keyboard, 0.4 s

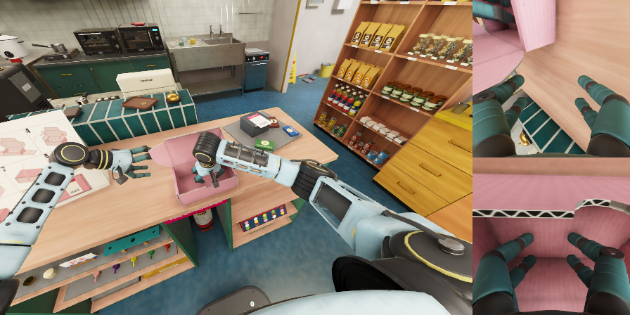R -112 502 404, -14 94 31, -91 0 -41, 46, tips 18 -32 131, 19 30 131, -19 31 131, -19 -31 131. L -326 444 411, 54 67 51, -66 71 -23, 73, tips 18 44 131, 19 -45 131, -19 -45 131, -19 45 131. Base. Head -20 45. Camera 1386, 0 71 71, 100 0 0

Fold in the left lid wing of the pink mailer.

R> a1 z2 index 0 1 1 L> d8 f1 s19 q1 x1
